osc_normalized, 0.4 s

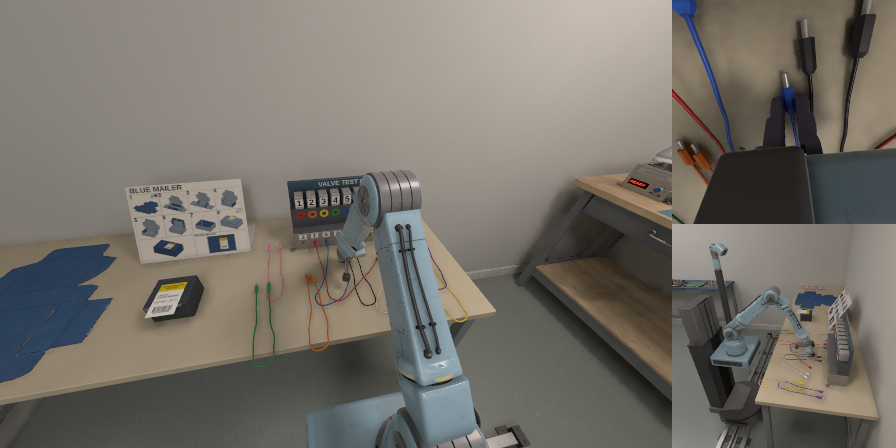R 632 39 15, 44 4 -90, 8 -100 0, 12. Base. Camera 25 170 672, 78 -14 -61, -17 -99 0

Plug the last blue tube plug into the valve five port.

[-0.008, -0.015, 0.131, 0.000, 0.000, 0.000, 1.00, 0.000, 0.000, 0.000]
